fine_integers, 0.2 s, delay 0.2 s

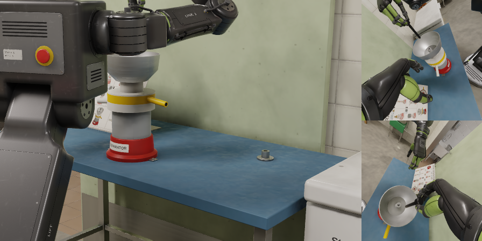R 435 -103 484, 0 -1 -100, 64 77 -1, 15, tips 16 32 124, 24 62 125, 6 61 125, -10 43 56, -22 42 50. L 493 142 395, -1 0 -100, 0 100 0, 78, tips 15 -1 125, 24 -94 126, 6 -94 126, -10 -40 66, -21 -39 60. Base. Camera -1244 -705 524, 94 26 -22, 27 -96 1
43467,-10296,48382,10697,29519,-106,1504,1568,3179,12412,2427,6239,12522,603,6126,12547,-993,4283,5606,-2204,4153,5039,49295,14229,39512,-50,-31276,-13,7806,1516,-57,12452,2407,-9355,12553,639,-9371,12552,-981,-4047,6572,-2143,-3903,5986,0,0,0

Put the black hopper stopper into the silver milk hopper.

42969,-8184,43647,10379,29622,-95,35,1861,5459,11558,2179,4987,12084,558,4901,11996,-1013,4216,5559,-2174,4156,5026,49317,14225,39501,-51,-31278,-23,7821,1446,28,12454,2407,-9315,12593,640,-9354,12551,-990,-4087,6495,-2078,-3922,5924,1,-14,-2
